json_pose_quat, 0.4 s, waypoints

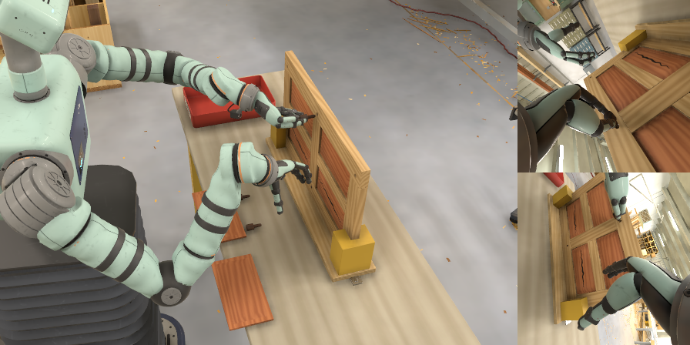R 525 -133 231, 35 -11 -93, 68 71 17, 81, tips 13 -9 104, 18 86 105, 4 88 105. L 580 65 285, 96 14 -24, -14 99 0, 3, tips 13 -29 104, 13 -51 105, 6 -38 53. Base. Camera 335 -990 1075, 10 74 -67, 99 -14 0
{"right": {"position": [0.525, -0.133, 0.231], "rotation": [0.185, 0.380, 0.906, 0.015], "gripper": 0.081, "thumb": [0.013, -0.009, 0.104], "index": [0.018, 0.086, 0.105], "middle": [0.004, 0.088, 0.105]}, "left": {"position": [0.580, 0.065, 0.285], "rotation": [0.613, -0.056, 0.787, 0.044], "gripper": 0.003, "thumb": [0.013, -0.029, 0.104], "index": [0.013, -0.051, 0.105], "middle": [0.006, -0.038, 0.053]}, "base": [0.000, 0.000, 0.000]}

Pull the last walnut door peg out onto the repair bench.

{"right": {"position": [0.552, -0.116, 0.310], "rotation": [0.128, 0.473, 0.872, 0.009], "gripper": 0.052, "thumb": [0.013, 0.004, 0.104], "index": [0.018, 0.065, 0.105], "middle": [0.004, 0.068, 0.105]}, "left": {"position": [0.532, 0.059, 0.223], "rotation": [0.557, -0.060, 0.827, 0.040], "gripper": 0.000, "thumb": [0.015, -0.041, 0.100], "index": [0.015, -0.038, 0.100]}, "base": [0.001, 0.000, 0.000]}
